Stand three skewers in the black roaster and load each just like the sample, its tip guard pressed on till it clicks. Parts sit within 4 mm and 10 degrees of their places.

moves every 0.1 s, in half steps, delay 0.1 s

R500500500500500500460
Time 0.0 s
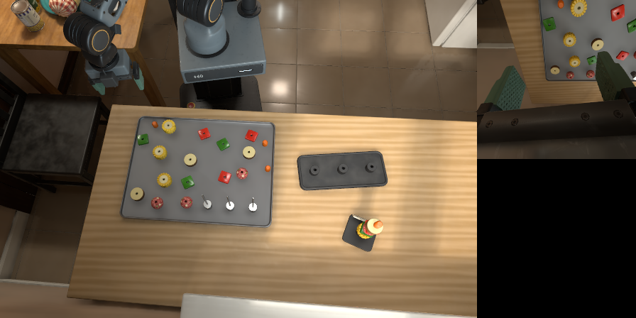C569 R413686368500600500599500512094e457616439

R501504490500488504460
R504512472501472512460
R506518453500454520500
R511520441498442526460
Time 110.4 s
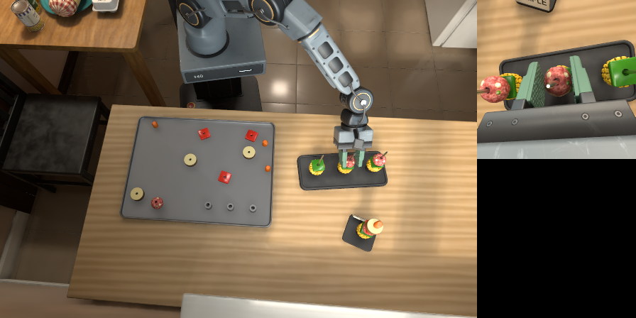C569 R573733326504571429400500495034e515652406

hold
hold
hold
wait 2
R500472500
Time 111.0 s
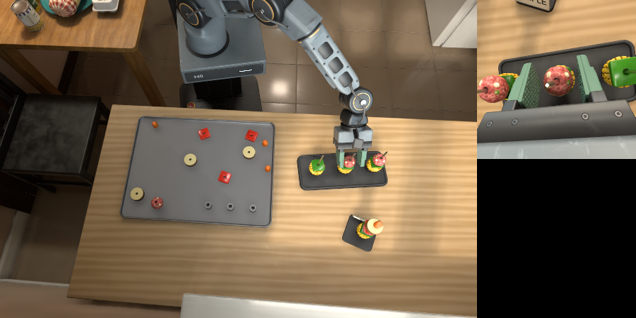C569 R573733326504570429400500495049e515652407

R500438500
R498408502
R490394501
R457408493502504500500
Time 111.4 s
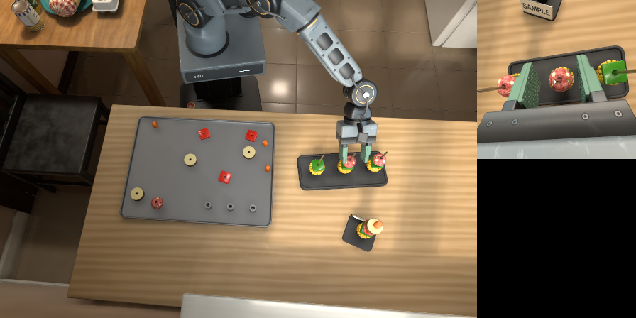C569 R573721326504570429400500495049e512647409

R419438484502510500500
R392472478500512500500
R380496477500514500500
R376508478500516502500
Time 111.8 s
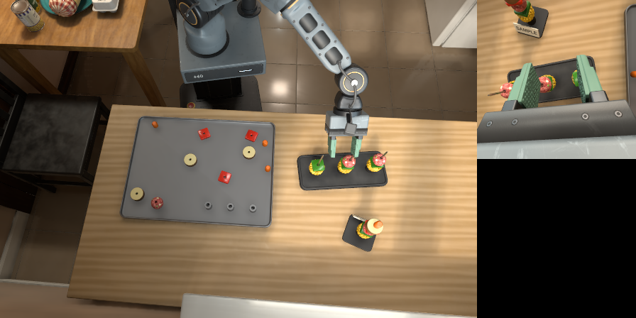C569 R558706323500571429400501500049e501636412

R378514479500516502500
R378520479500516500500
R378522477500516500500
R378526477500518500500
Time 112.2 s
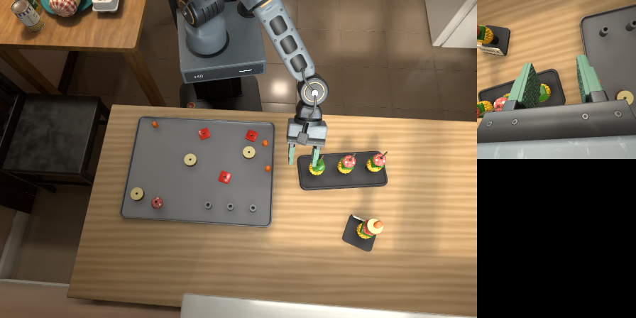C569 R530709318492571430401500512049e490630412

R380532479500518502500
R380534479500518502500
R382534479500520500500
R382534481500520500500
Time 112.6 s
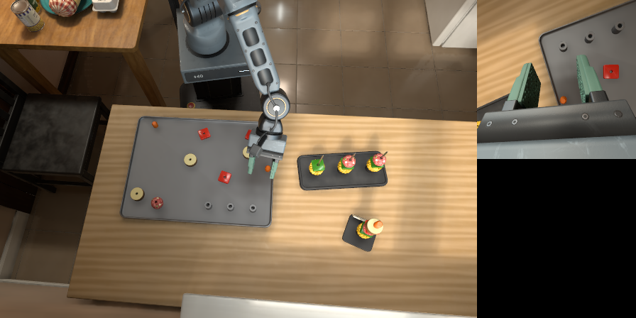C569 R503716314482571432403500525049e482629409

R382536481500518500500
R382536479498518500500
R382536479498520502500
R382536479500520502500
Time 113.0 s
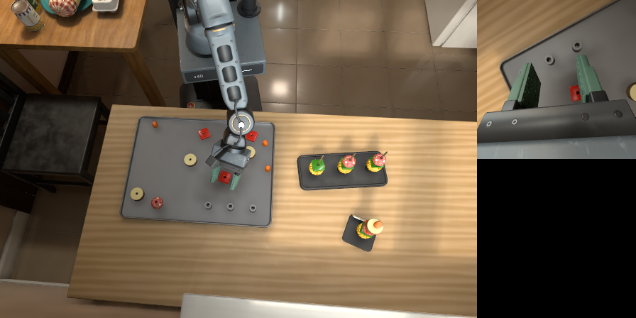C569 R477724309473571435408501539049e475631403

R382534479500518500500
R382534481500518500500
R382534479500518500500
R386534479500516500500
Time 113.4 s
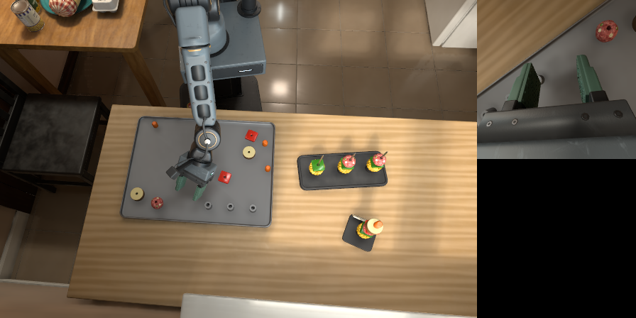C569 R450732305464571440414500552049e466636395

R392532480500514502500
R415524487498512502500
R443516490498508500500
R473508494
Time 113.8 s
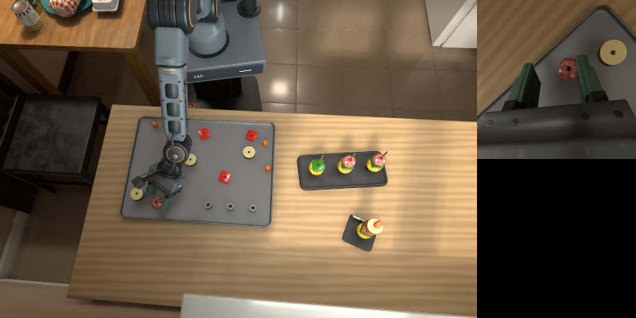C569 R427739301457571444421500561049e456643389

R492502497
hold
hold
hold
R500514500
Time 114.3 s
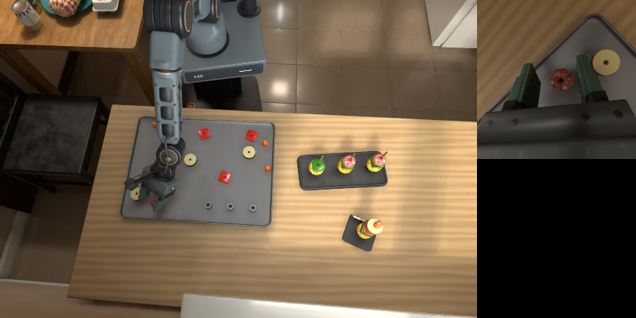C569 R423740301456571444422501562049e454644388

R500530500
R500538498
R500536498
R500528500
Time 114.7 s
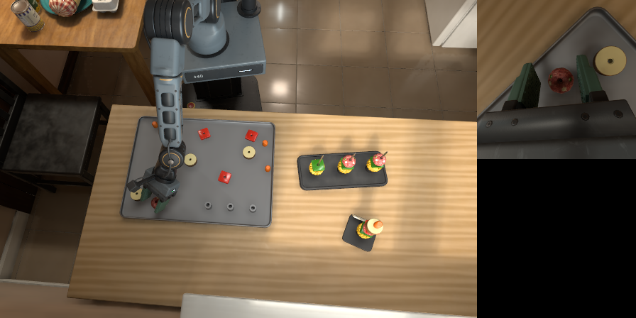C569 R423746300456571444422500562049e454647385

R500522500
hold
hold
hold
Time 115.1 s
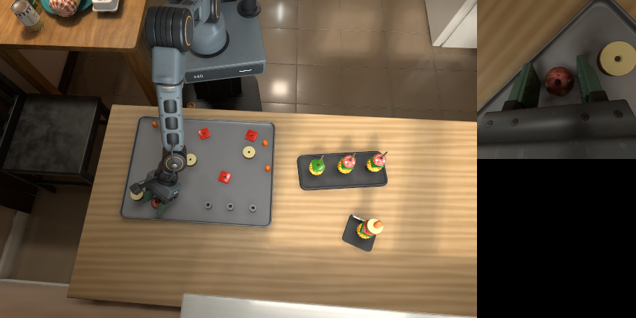C569 R423750300456571444422500562049e454650383

R500500500500500500480
hold
hold
hold
hold
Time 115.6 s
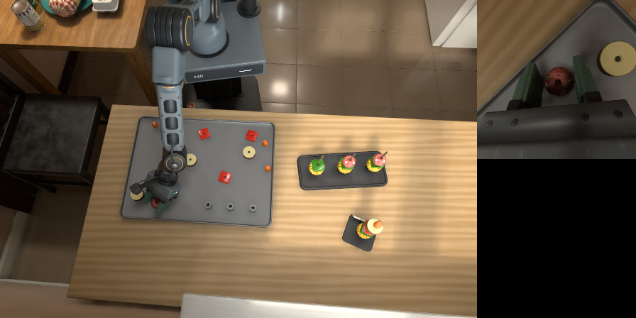C569 R423750300456571444422500562038e454650383

hold
hold
hold
R502474502
R506446504
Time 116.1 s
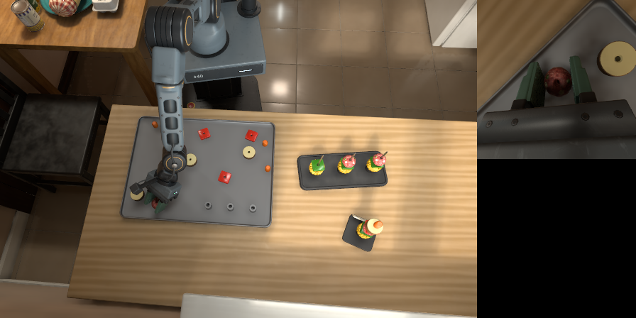C569 R423750300456571444422500562034e454650383

R529434508500496500500
R555436510502492500500
R585442515502488502500
R608448522500484500500
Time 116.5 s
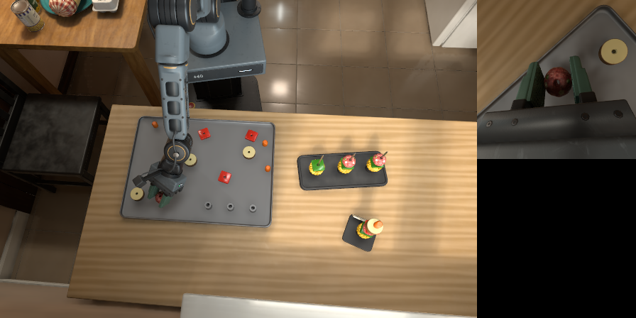C569 R432736302459571443419500559034e457641390

R616452523500482500500
R614454521500482500500
R616454521500480500500
R618452521500480500500
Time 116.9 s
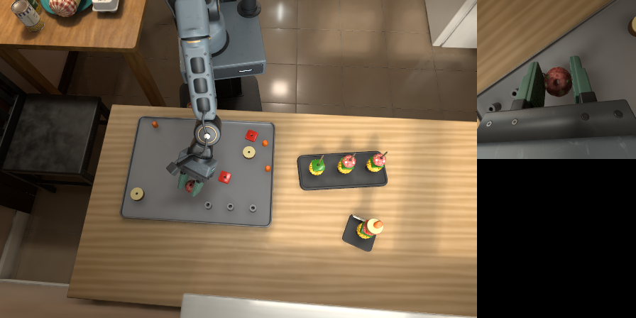C569 R458725307466570437412500547034e467632399

R618454521502480500500
R618458521502478500500
R620462523500478498500
R622464523500478498500
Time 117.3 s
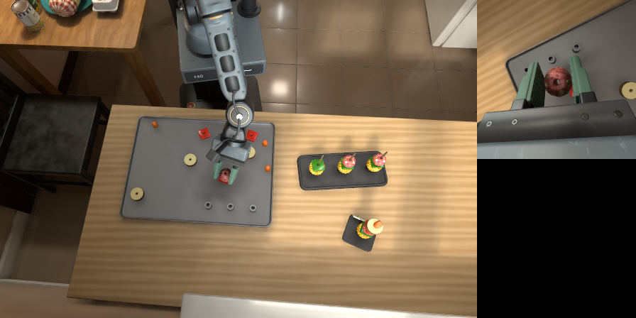C569 R484715312477571433405499532034e474627408

R622468523500478500500
R624472522500478500500
R624478524500478500500
R624484524500480498500
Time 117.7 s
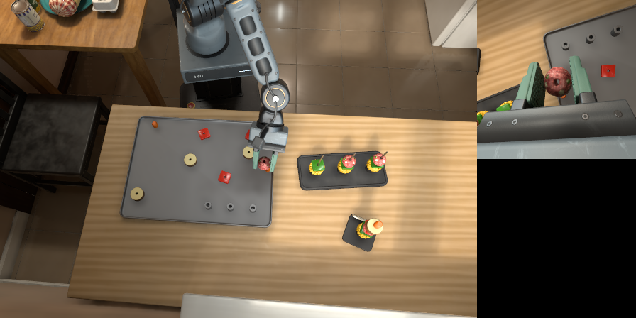C569 R511708317488570430401499516034e481626414

R626490522500480498500
R624496522500480500500
R612504521500482500500
R596510519500484498500
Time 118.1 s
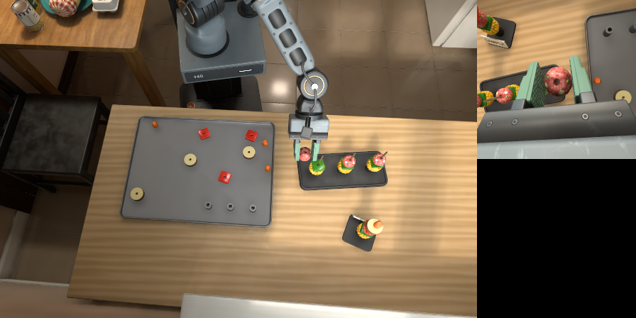C569 R539706322498571429400499502034e490628414

R563520511500490498500
R533528505500496500500
R512520501500498500500
hold
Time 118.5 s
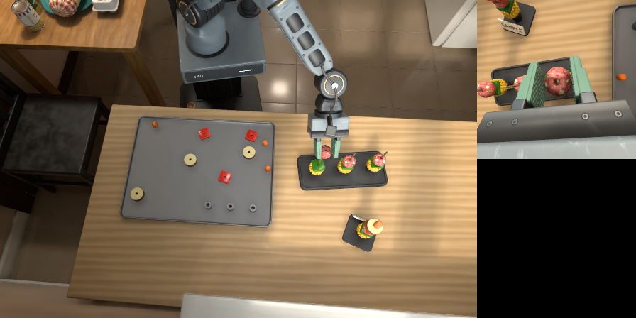C569 R551711325503571429400500495034e497633413

R498500500
hold
R500502500
R500506500
R500512500
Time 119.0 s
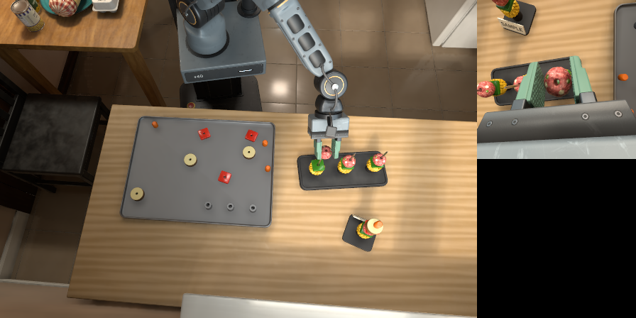C569 R551712325503571429400500495034e498633413

R498520500
R498528500
R500544500
R500560498
